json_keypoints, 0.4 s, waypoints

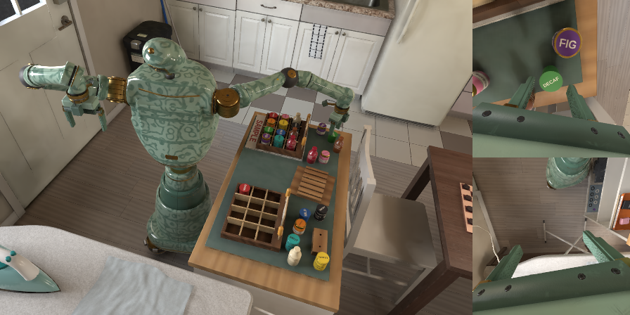R 331 -245 337, 0 0 -100, 0 100 0, 110. L -138 781 88, -1 3 -100, -80 59 3, 59. Base. Camera 1227 354 1149, -71 -3 -70, -11 99 6
{"right": {"points": [331.1, -244.9, 456.8, 331.0, -309.9, 336.8, 331.0, -179.9, 336.8]}, "left": {"points": [-136.4, 777.9, 208.0, -169.6, 804.4, 89.1, -106.5, 757.6, 87.0]}, "base": [0.0, 0.0, 0.000]}

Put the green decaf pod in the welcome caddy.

{"right": {"points": [331.2, -244.9, 456.8, 331.1, -309.9, 336.8, 331.2, -179.9, 336.8]}, "left": {"points": [-136.5, 780.1, 204.4, -169.1, 805.1, 85.0, -105.8, 758.6, 83.8]}}
